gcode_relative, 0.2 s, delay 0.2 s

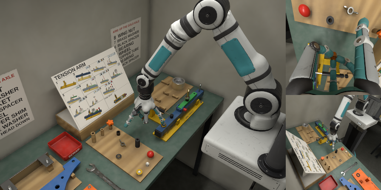R 518 99 113, 1 1 -100, 74 -67 0, 13, tips 0 -13 132, 95 -31 143, 9 12 132, -9 12 132, -89 -29 145. Base. Camera -17 802 953, 49 -62 -61, -78 -63 2

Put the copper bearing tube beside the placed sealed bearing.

G91 G1 X-11.0 Y-43.4 Z13.1 A0.0 B0.0 C0.0 S0.0
